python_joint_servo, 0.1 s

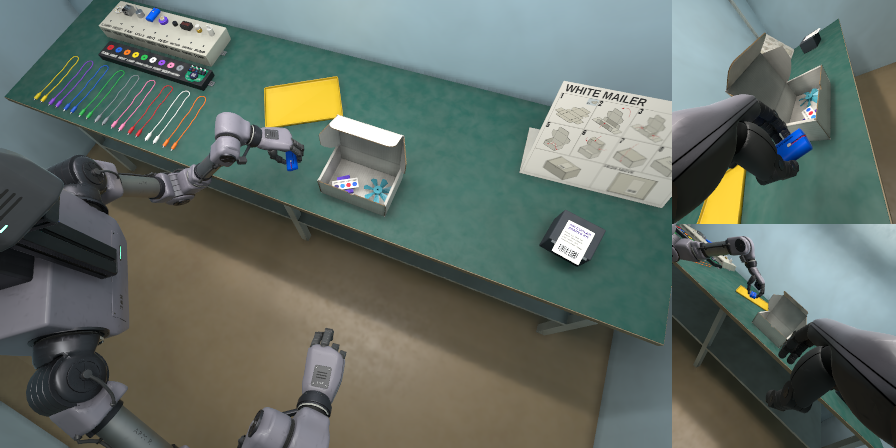R joints 26 47 116 94 -85 -29, 491 -282 251, 13 28 -95, 39 87 31, 51, tips 16 14 124, 23 79 125, 5 80 125, -11 40 66, -27 38 59. L joints 11 20 124 22 -86 5, 520 317 143, 18 -3 -98, -97 14 -18, 32, tips 15 -22 124, 23 -70 125, 5 -69 125, -12 -43 56, -28 -40 50. Torso joints 469. Base. Camera 591 -352 1109, 1 39 -92, 96 -26 -10
right.servo_j([0.453, 0.826, 2.033, 1.637, -1.483, -0.504])
right.gripper.move(0.051)
right.move_thumb(0.016, 0.014, 0.124)
right.move_index(0.023, 0.079, 0.125)
right.move_middle(0.005, 0.080, 0.125)
right.move_ring(-0.011, 0.040, 0.066)
right.move_little(-0.027, 0.038, 0.059)
left.servo_j([0.200, 0.354, 2.168, 0.391, -1.499, 0.089])
left.gripper.move(0.032)
left.move_thumb(0.015, -0.022, 0.124)
left.move_index(0.023, -0.070, 0.125)
left.move_middle(0.005, -0.069, 0.125)
left.move_ring(-0.012, -0.043, 0.056)
left.move_little(-0.028, -0.040, 0.050)
torso.move(0.469)
base.move(0.000, 0.000, 0.000)

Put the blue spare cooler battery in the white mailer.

right.servo_j([0.454, 0.825, 2.032, 1.637, -1.483, -0.504])
right.move_thumb(0.016, 0.014, 0.125)
right.move_index(0.024, 0.079, 0.125)
left.servo_j([0.264, 0.137, 2.125, 0.215, -1.548, -0.024])
left.gripper.move(0.017)
left.move_thumb(0.016, -0.037, 0.121)
left.move_index(0.022, -0.062, 0.123)
left.move_middle(0.005, -0.062, 0.123)
left.move_little(-0.027, -0.039, 0.051)
